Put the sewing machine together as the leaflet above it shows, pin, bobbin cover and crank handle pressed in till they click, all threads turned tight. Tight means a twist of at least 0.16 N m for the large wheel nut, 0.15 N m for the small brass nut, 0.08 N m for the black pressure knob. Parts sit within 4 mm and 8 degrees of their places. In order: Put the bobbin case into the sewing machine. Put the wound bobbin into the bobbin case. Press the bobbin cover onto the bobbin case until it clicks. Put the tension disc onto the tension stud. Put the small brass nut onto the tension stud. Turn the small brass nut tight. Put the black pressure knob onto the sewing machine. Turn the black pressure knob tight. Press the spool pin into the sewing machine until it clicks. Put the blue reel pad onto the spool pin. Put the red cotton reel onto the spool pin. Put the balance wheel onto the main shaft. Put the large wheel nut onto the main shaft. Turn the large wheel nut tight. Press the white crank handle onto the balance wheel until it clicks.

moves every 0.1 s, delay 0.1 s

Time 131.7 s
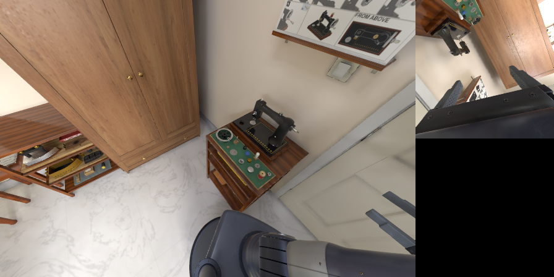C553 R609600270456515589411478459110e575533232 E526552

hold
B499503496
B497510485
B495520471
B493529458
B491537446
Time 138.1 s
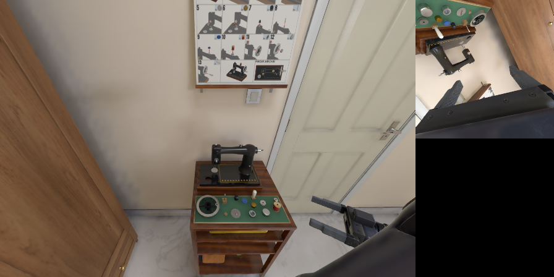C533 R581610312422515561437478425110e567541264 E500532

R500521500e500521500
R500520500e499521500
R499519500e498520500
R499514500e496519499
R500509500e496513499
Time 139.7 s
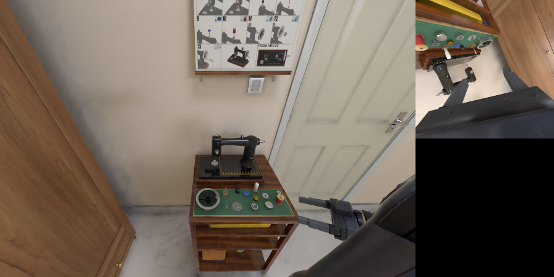C533 R572618317421541546446490416073e557539266 E500532

R484525505500483476500
R487524504500482476500
R490523504502481476500
R493521503504481478500
R496520503505480479500
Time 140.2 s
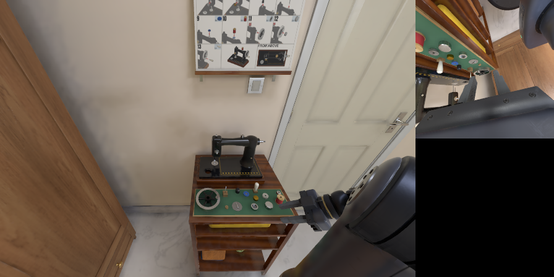C533 R564631320436574522478510403039e548537266 E500532

R497519504505480479500
R498517505506480479500
R499516507507479480500
R500514509507478481500
R500514510507478481500
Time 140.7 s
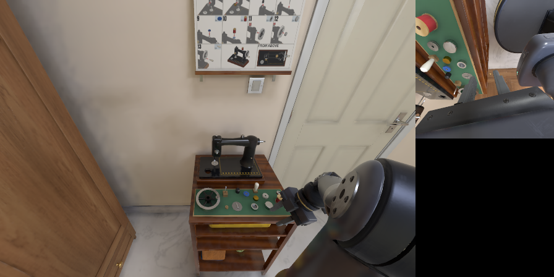C533 R563641323462592511522520405039e542536264 E500532

R500512512508478482500
R499510513509477483500
R497509515510477484500
R496508517510477484500
R494506518509477484500
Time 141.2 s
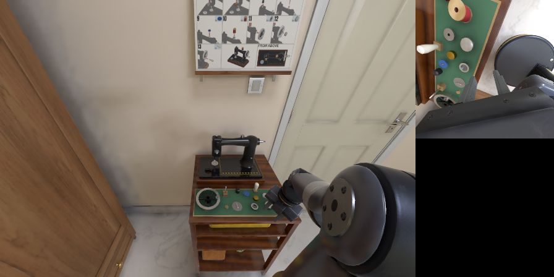C533 R562647330489598516567519428039e539536263 E500532

R492505519509477485500
R491504518510479487500
R491503517509481489500
R492501514508484491500
R492501513507486492500
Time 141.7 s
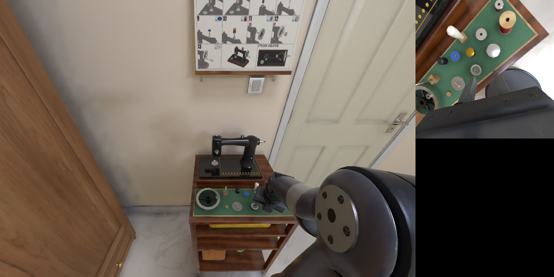C533 R558650340505595531592507462039e538536263 E500532

R494501510505489493500
R495501508504491494500
hold
R500500501
R500500500500500500500
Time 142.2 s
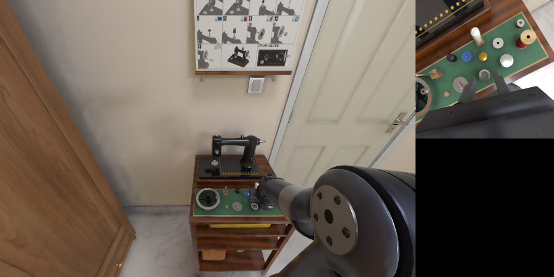C533 R555650344509592538598500478039e538536264 E500532

R500500500
hold
hold
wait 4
R500507502
R499514504501499500500
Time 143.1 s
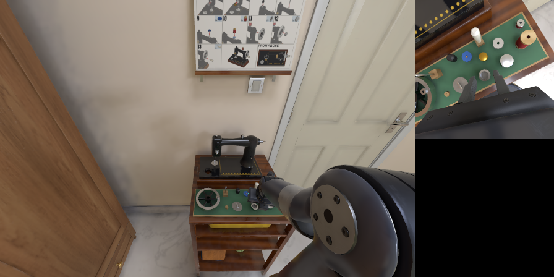C533 R555651345509592538598500478039e538536265 E500532

R498518505
R499517504500499500500
R500514503
R500510501
hold
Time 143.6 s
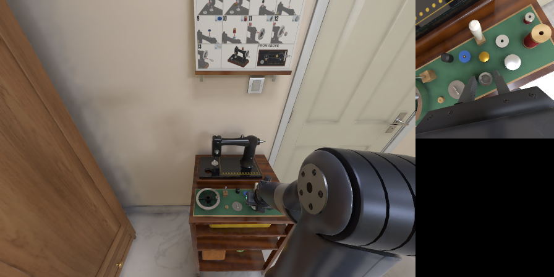C533 R555659347508592539598500479039e540537275 E500532

R500501500
hold
R500500500500500500487
hold
hold
hold
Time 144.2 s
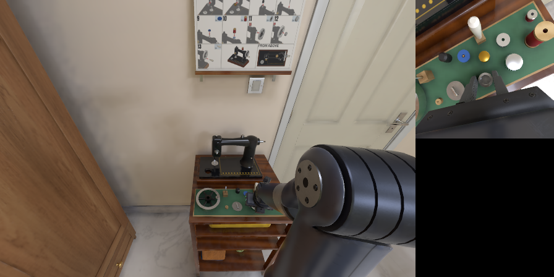C533 R555660347508592539598500479031e540538275 E500532

hold
R501500500500500500495
hold
hold
R500500499
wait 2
R500487500
R498474501500499500500
R492465507500497500500
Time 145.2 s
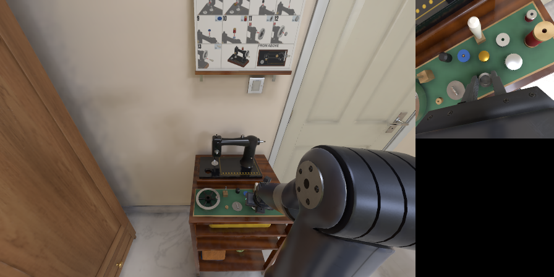C533 R555656347508592539598500480030e539536270 E500532

R484464514500495500500
R473472524500494500500
R464484531500495501500
R460493536500495501500
R459497537500494500500
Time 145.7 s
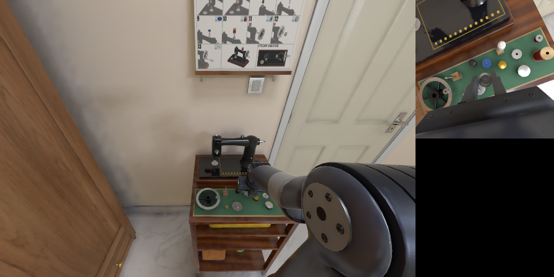C533 R541643359505592539599500488030e536537270 E500532

R458499537500494500500
R458500537501495501500
R459499536501496501500
R460499535
R463499533500498501500
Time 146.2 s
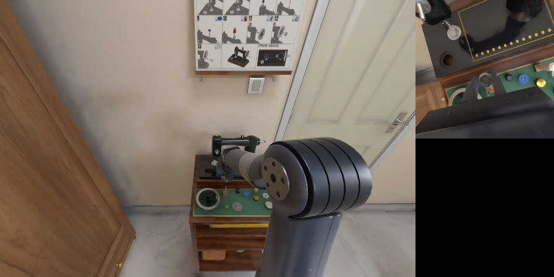C533 R519642379502592539600499497030e530541288 E500532

R467499530
R472499526501499500500
R477499521501499500500
R481499516
R485499513
